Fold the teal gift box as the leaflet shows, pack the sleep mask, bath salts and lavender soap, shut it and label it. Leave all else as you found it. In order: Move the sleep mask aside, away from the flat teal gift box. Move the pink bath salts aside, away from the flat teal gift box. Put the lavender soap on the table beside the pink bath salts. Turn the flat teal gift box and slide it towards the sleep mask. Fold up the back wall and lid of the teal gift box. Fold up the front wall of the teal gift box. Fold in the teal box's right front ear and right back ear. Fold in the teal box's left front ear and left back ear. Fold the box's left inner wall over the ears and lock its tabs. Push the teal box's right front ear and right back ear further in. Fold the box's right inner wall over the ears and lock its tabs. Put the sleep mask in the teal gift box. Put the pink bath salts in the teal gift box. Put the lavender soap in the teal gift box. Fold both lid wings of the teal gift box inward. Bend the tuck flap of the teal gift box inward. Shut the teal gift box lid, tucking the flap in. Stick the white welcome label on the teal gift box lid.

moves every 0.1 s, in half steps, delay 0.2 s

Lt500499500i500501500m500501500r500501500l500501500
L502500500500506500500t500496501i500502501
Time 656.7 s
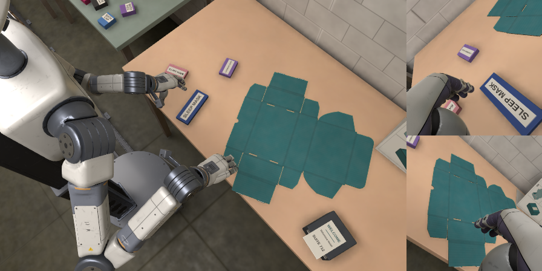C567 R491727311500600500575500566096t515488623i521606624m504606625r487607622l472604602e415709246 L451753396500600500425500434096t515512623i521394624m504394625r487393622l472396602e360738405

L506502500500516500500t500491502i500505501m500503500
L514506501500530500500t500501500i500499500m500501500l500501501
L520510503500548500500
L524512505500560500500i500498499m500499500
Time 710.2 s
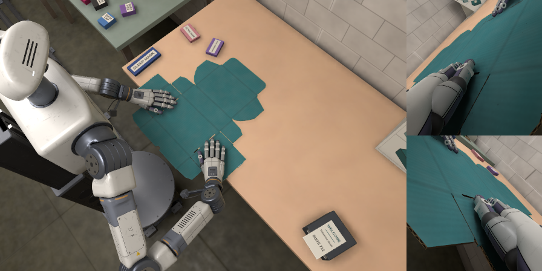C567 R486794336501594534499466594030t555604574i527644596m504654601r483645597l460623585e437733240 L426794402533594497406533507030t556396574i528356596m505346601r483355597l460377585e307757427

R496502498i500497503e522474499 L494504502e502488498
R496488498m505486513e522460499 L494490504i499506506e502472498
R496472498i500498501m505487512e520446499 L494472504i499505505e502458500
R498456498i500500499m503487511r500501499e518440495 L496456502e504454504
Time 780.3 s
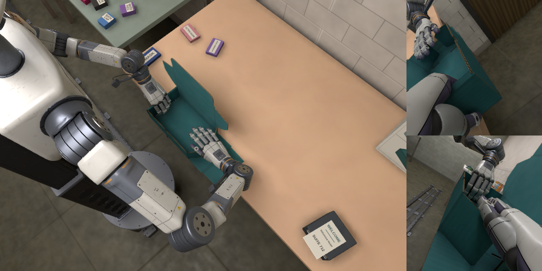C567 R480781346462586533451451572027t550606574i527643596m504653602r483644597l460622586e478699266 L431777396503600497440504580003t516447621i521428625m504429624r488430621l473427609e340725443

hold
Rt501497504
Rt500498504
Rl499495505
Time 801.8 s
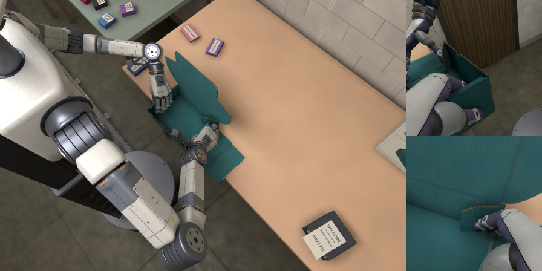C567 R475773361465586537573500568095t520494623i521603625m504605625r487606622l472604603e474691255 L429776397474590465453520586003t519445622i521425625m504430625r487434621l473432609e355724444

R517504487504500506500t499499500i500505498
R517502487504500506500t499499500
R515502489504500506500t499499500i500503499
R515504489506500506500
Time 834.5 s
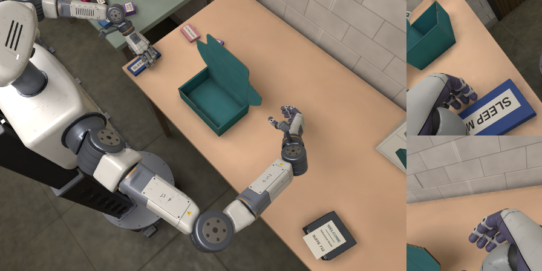C567 R547736364453559565581500559041t515519624i521575625m504575625r487576621l472578609e490693264 L410777458500600500430501571082t515508624i521412625m504409625r487411621l472407608e318704470

Li500505500m500505500r500505500l500504500
Li500505500m500505500r500505500l500506500
Li500505500m500505500r500505500l500506500
Li500505500m500505500r500505500l500505500
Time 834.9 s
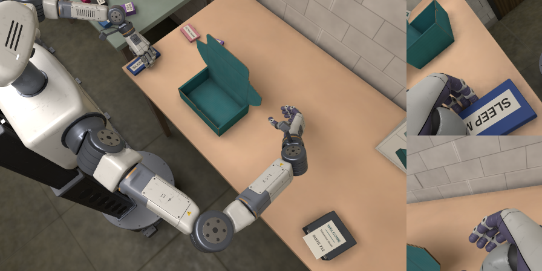C567 R547736364453559565581500559041t515519624i521575625m504575625r487576621l472578609e490693264 L410778458501600500430500571076t515508624i521418625m504415625r487419621l472418609e318705470

Li500505500m500505500r500505500l500505500
Li500505500m500505500r500505500l500505500
Li500505500m500505500r500504500l500505500
Li500505500m500505500r500504500l500505500
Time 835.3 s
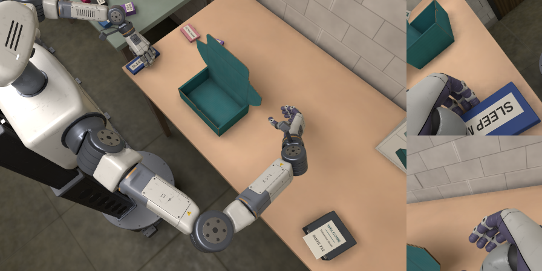C567 R547736364453559565581500559041t515519624i521575625m504575625r487576621l472578609e490693264 L410778458501600500430500571069t515508624i521425625m504422625r487426621l472426609e318705470

Li500505500m500505500r500504500l500505500
Li500505500m500505500r500504500l500505500
Li500506500m500505500r500504500l500505500
Li500506500m500505500r500504500l500505500
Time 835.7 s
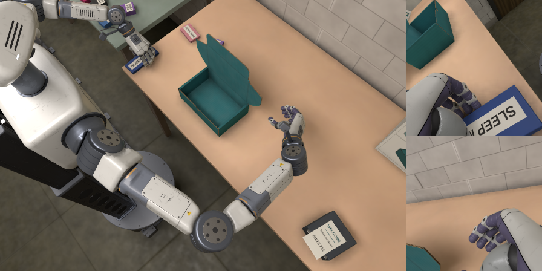C567 R547736364453559565581500559041t515519624i521575625m504575625r487576621l472578609e490693264 L410778458501600500430500571064t515508624i521431626m504428625r487430621l472431609e318705470

L500496500i500501500m500505500r500504500l500505500
L500488500m500505500r500504500l500505500
L502476500500498500500m500505500r500504500l500505500
L504462498500496500500t500498501i500502500m500501500r500499500l500501500
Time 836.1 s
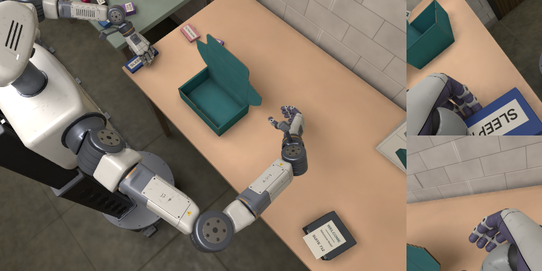C567 R547736364453559565581500559041t515519624i521575625m504575625r487576621l472578609e490693264 L410778458501600500430500571060t515510624i521434626m504434625r487435621l472438609e318705470

L520450495500488500500t499490502i500505499m500501499r500501500l501499500
L539444490500474500500t499482503i500508497m500502498
L567442482500460500500t500480503i499510497m500505498
L589442475500446500500r501504499
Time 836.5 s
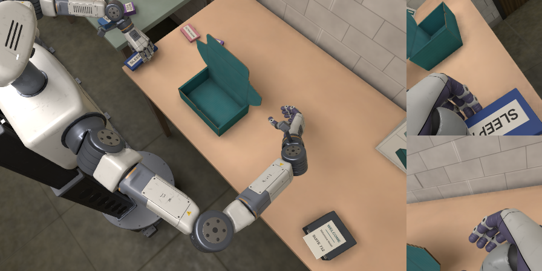C567 R547736364453559565581500559041t515519624i521575625m504575625r487576621l472578609e490693264 L412770457501600500426500567058t515508624i521436626m504435626r487435622l472440609e317703471

L603442472500438500500m500506498
L606444470500434500500t499483503i500510497
L602448464500434500500
L599456454500436500500e602534502
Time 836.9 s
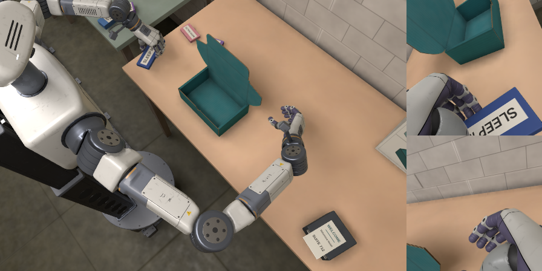C567 R547736364453559565581500559041t515519624i521575625m504575625r487576621l472578609e490693264 L432758452500600501405500532055t516506625i521436625m504436625r488436622l473439609e329705473

L595468438500438498500
L588482425500442498500
L585492411500446498500
L581498407500448500500
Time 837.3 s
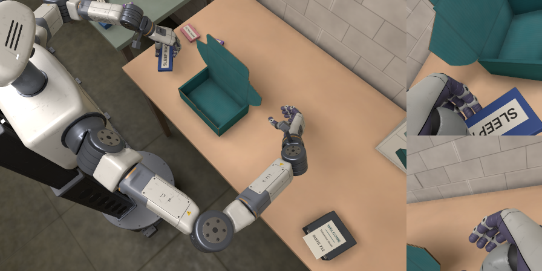C567 R547736364453559565581500559041t515519624i521575625m504575625r487576621l472578609e490693264 L448751443500600500400500496056t516507625i521436625m504436625r488436622l473439609e344711473

L581500405500448500500
L581500405500448500500e642534422
L579502405500452500500e635522414
L581504405500456500500e627514404
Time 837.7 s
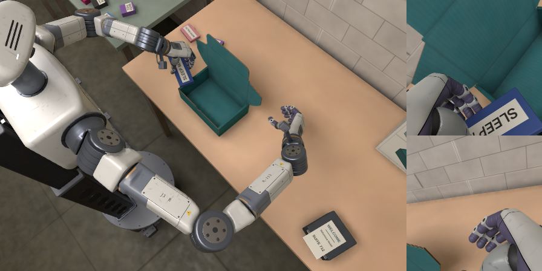C567 R547736364453559565581500559041t515519624i521575625m504575625r487576621l472578609e490693264 L464751425500600500408500461056t516507625i521436625m504436625r488436622l473439609e371722463

L579514409502466500500e608510401
L577524415502476500500e589504405
L566538430e566496426
L551556447500496500500e546484457
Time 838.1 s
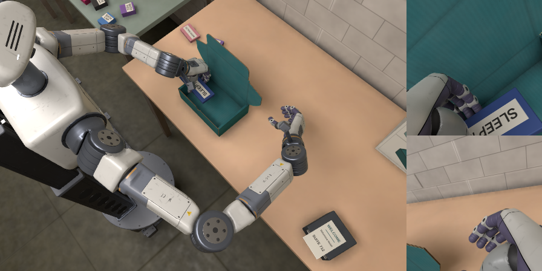C567 R547736364453559565581500559041t515519624i521575625m504575625r487576621l472578609e490693264 L480752407500600500422500438056t516507625i521436625m504436625r488436622l473439609e396725445

L532572470e527478486
L515580489t498483502m500504498r500503499e514480503
L506578500498500498500e502490508
L502568502e496504500
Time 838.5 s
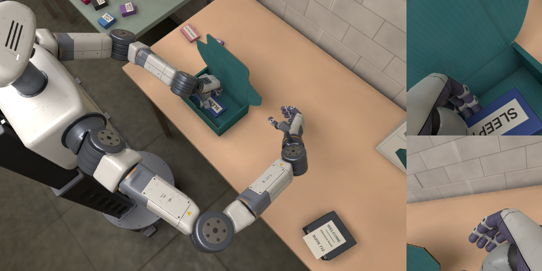C567 R547736364453559565581500559041t515519624i521575625m504575625r487576621l472578609e490693264 L490764398499600501424500435056t516507625i521436625m504436625r488436622l473439609e406723435

L500550500e494512494
L498532500
L500514500
hold
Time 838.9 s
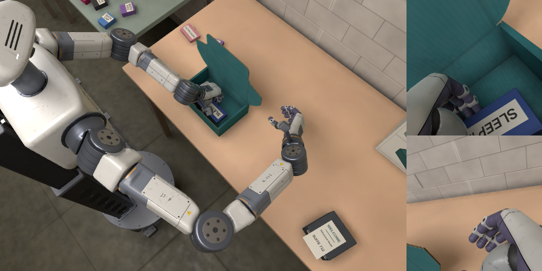C567 R547736364453559565581500559041t515519624i521575625m504575625r487576621l472578609e490693264 L490776398500600500424500435055t515506624i521436625m504436625r488436622l473439609e406723435

L500500500
hold
Lt499484503i499508498m500504499
Lt500488502i500506498m500503499r500502499
L500498500t500496501i500502500m500501500r500501500
L500496500t500501500i500499500m500499500r500499500l500499500
Lt500502500i500497500m500497500r500497500l500496500
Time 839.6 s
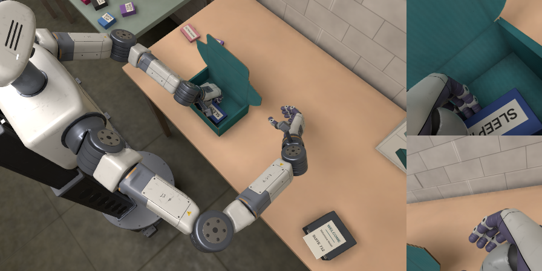C567 R547736364453559565581500559041t515519624i521575625m504575625r487576621l472578609e490693264 L490777398500600500424500435056t515507624i521436625m504436625r487436622l473439609e406723435

Lt500503499i500495500m500495500r500495500l500494500
Lt500503499i500477500m500480500r500477500l500479500
Li500472500m500474500r500476501l500473499
Ll500477498
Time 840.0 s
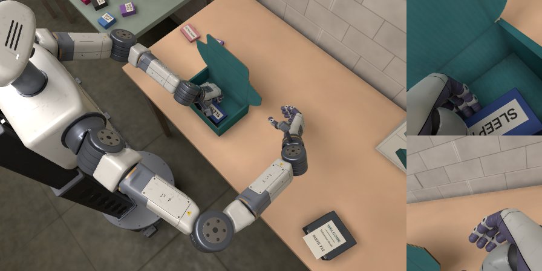C567 R547736364453559565581500559041t515519624i521575625m504575625r487576621l472578609e490693264 L490777398500600500424500435062t515510624i521433625m504433625r487433622l473436609e406723435

Lt500499500i500491499m500489499r500490499
L500494500t500501500i500490500m500488500r500487499l500489496
L500486500l500491496
L500466500t500501500m500494500
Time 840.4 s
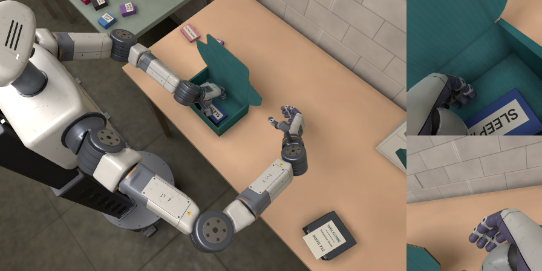C567 R547736364453559565581500559041t515519624i521575625m504575625r487576621l472578609e490693264 L490777398500600500424500435091t515511623i521405625m504406625r487407622l472406608e406723435

L498446500t500497501
L496424500t500496501e517458523
L488412505e520440533
L475416519e507444544
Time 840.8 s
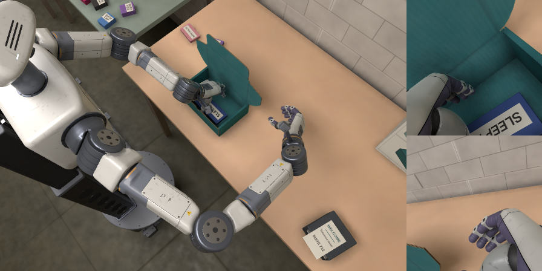C567 R547736364453559565581500559041t515519624i521575625m504575625r487576621l472578609e490693264 L490771398500600500424500435096t515512623i521399626m504398626r487398622l472399604e407721436

L456436539
L438458562
L423476583
L413490593e411494583
